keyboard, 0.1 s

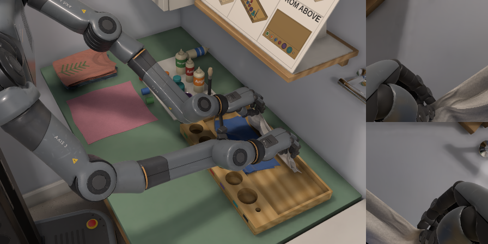R 283 878 806, 52 81 27, 72 -59 37, 0, tips 16 45 121, 24 57 124, 6 57 124, -13 51 121. L 223 889 978, 54 79 29, -70 61 -37, 0, tips 18 -48 120, 25 -61 125, 6 -57 125, -13 -52 121. Camera 991, -1 69 72, 100 1 0

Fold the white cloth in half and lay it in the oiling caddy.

R> a4 f3 s3 j1 L> a4 f2 s2 j1
